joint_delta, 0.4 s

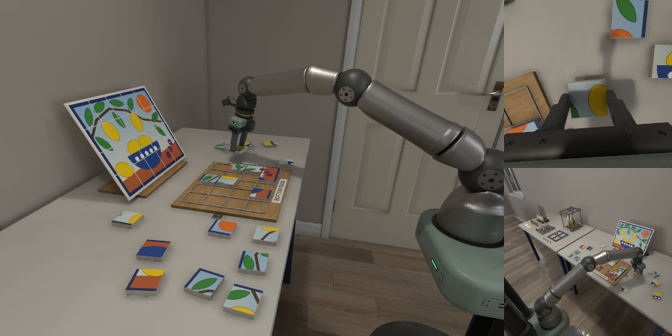R joints 14 58 -18 45 18 67 -12, 739 -261 51, 20 -6 -98, -27 -96 0, 53. Torso joints 407. Base. Camera 444 789 415, 20 -90 -38, -97 -23 2

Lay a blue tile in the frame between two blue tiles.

R416401397714520417718487 T499 B500500500
